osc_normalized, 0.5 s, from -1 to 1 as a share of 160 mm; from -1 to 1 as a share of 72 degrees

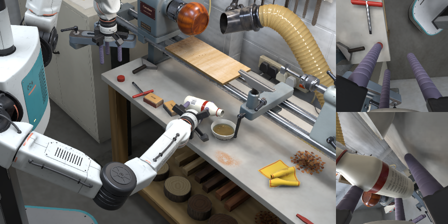R 657 304 66, 35 91 -21, 4 -24 -97, 81. L 267 498 146, 0 0 -100, -61 -79 0, 70. Camera 589 -1124 1182, -3 78 -63, 100 7 3

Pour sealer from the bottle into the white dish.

[-0.108, 0.057, 0.181, -0.175, -0.253, -0.004, -0.30, 0.000, 0.000, 0.000, 0.000, 0.000, 0.000, -0.21]
